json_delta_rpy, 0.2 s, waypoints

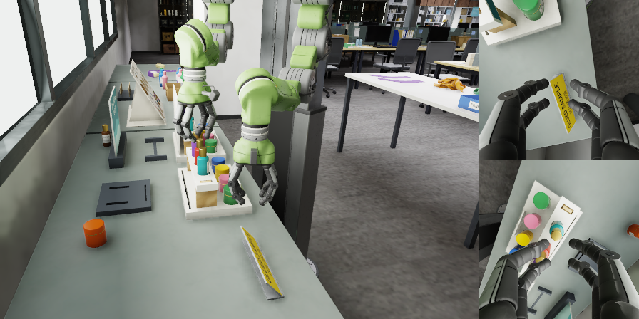R 421 93 214, 1 1 -100, 100 2 1, 30, tips 19 -23 146, 18 23 146, -18 23 147, -18 -22 146. L 445 333 128, 0 0 -100, -67 74 0, 32, tips 19 24 147, 18 -24 147, -18 -24 147, -18 24 147. Base. Camera 991 823 536, -66 -64 -39, -71 71 3

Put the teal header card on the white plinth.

{"right": {"position": {"x": 22.3, "y": -96.0, "z": 22.9}, "rotation": {"roll": -0.2, "pitch": 0.4, "yaw": -6.5}, "grip": 0.13, "thumb": {"thumb_x": 0.0, "thumb_y": 5.6, "thumb_z": -0.5}, "index": {"index_x": 0.0, "index_y": -5.4, "index_z": -1.0}, "middle": {"middle_x": 0.0, "middle_y": -7.1, "middle_z": -1.0}, "ring": {"ring_x": 0.0, "ring_y": 6.3, "ring_z": -1.0}}, "left": {"position": {"x": 0.2, "y": -0.2, "z": 0.1}, "rotation": {"roll": 0.2, "pitch": -0.3, "yaw": -0.3}, "index": {"index_x": 0.0, "index_y": 0.2, "index_z": 0.0}, "middle": {"middle_x": 0.0, "middle_y": -0.1, "middle_z": -0.1}, "ring": {"ring_x": 0.0, "ring_y": -0.4, "ring_z": -0.1}}, "base": {"forward": 0.1, "left": -0.1, "turn_left": 0.0}}
